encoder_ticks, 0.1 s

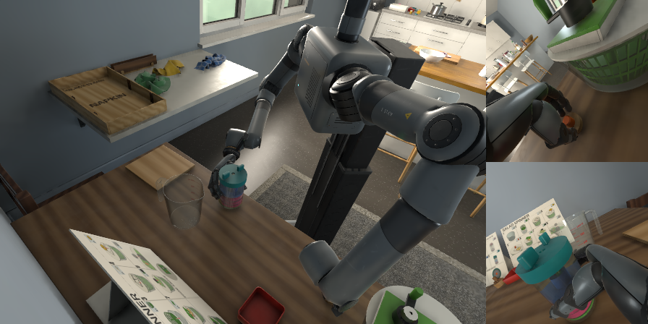R joints 16 32 -70 107 28 -11 71, 361 156 59, -35 83 -43, 92 39 0, 80, tips 16 -2 125, 28 93 125, 6 94 125, -17 92 121. L joints 58 115 -129 104 -73 58 -4, 93 506 32, 1 -1 -100, 97 25 0, 32, tips 16 -22 123, 26 -71 125, 6 -71 125, -13 -40 67. Torso joints 763. Base. Camera 436 794 747, -12 -75 -65, -99 8 10
2230,2410,1248,3260,2369,1917,2857,80,16,-2,125,28,93,125,6,94,125,-17,92,121,2705,3352,581,3234,1217,2705,2008,32,16,-22,123,26,-71,125,6,-71,125,-13,-40,67,763,0,0,2048

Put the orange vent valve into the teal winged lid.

2230,2411,1248,3260,2370,1918,2857,64,18,37,125,25,65,123,6,80,124,-15,86,121,2705,3353,581,3236,1215,2704,2010,33,16,-22,123,26,-71,125,6,-71,125,-13,-40,66,763,0,0,2048
